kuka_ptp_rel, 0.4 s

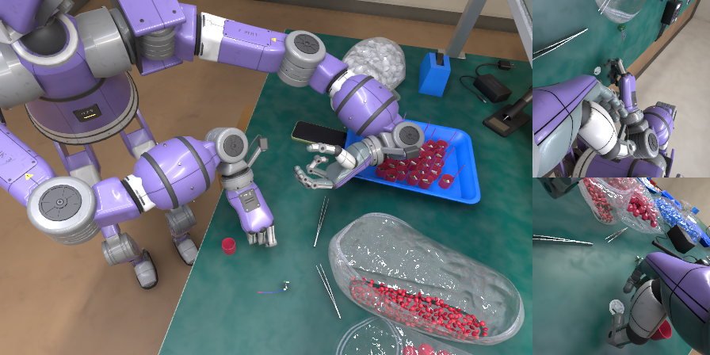R joints 105 -16 -94 82 35 -95 100, 454 219 763, 0 0 -100, 100 -4 0, 21, tips 17 22 107, 16 72 108, 6 44 74, -10 40 66. L joints 94 63 -73 50 160 -115 44, 439 341 921, -45 -77 45, -19 58 80, 37, tips 15 -21 124, 24 -73 125, 6 -73 125, -10 -40 66. Torso joints 304. Camera 777 36 1453, -51 32 -80, 52 85 1

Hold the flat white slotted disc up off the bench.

R: PTP_REL {A1 -2.67, A2 0.05, A3 0.66, A4 -0.82, A5 -2.85, A6 0.06, A7 -1.20}
R: GRIP(21.7)
L: PTP_REL {A1 -0.03, A2 -0.03, A3 -0.01, A4 -0.05, A5 -0.01, A6 -0.01, A7 -0.04}
L: GRIP(37.6)
